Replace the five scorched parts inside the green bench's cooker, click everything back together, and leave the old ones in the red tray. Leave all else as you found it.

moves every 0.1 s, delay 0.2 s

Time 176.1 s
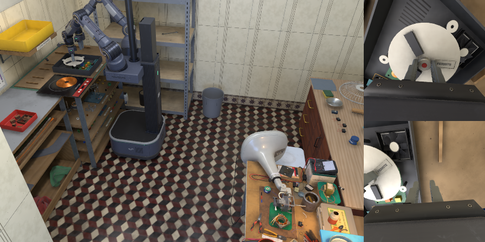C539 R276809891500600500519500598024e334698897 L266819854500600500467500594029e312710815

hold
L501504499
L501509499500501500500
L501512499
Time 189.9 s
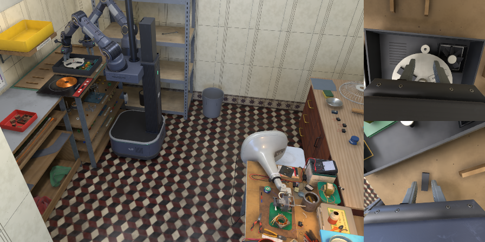C539 R291829901503600496414505551032e338712924 L250819857478598504519500598041e310713815

R501499499
hold
hold
R501505500
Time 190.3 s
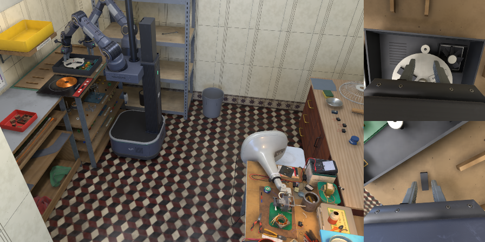C539 R291829901500600500418500558032e337710921 L250819857478598504519500598041e310713815

R501510500
R502511500500501500500
R502508500
R501504500
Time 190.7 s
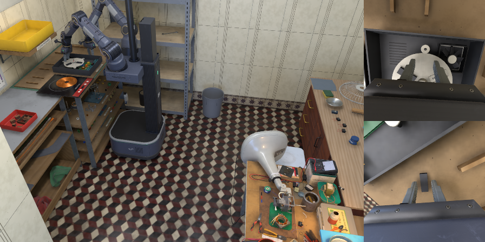C539 R292833901500600500419501558032e336712922 L250819857478598504519500598041e310713815

hold
hold
hold
R501499498500500501468
hold
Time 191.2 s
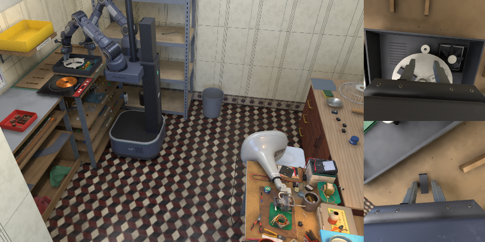C539 R292833901500600500419501558032e335713922 L250819857478598504519500598041e310713815

R501499499
hold
hold
hold
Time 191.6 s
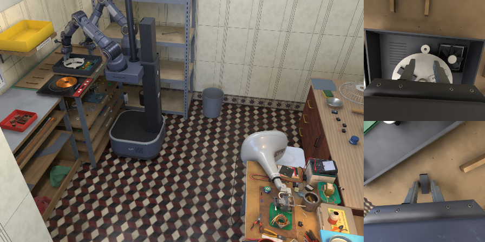C539 R292833901500600499419500558016e335712922 L250819857478598504519500598041e310713815

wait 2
R500494498500502500500 L501499497
R498485496500506500500 L500498494
R494475491500513500500 L499497489
R490470486500523499500 L498496486
